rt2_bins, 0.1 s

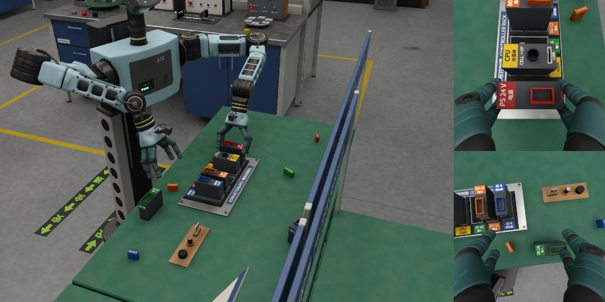R 450 -236 158, 39 11 -92, 26 -96 0, 102, tips 19 -60 131, 19 59 131, -19 59 131, -19 -59 131. L 454 78 79, 17 -44 -88, -93 -37 0, 83, tips 18 49 131, 19 -50 132, -19 -50 132, -19 49 132. Base. Camera 1375 -932 939, -58 61 -54, 73 68 -1

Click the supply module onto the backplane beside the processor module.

0 128 128 128 128 128 128 21 128 128 128 128 128 128 128 128 128 128 128 128 128 128 127 128 128 128 98 128 128 128 128 128 128 128 128 128 128 128 128 128 128 128
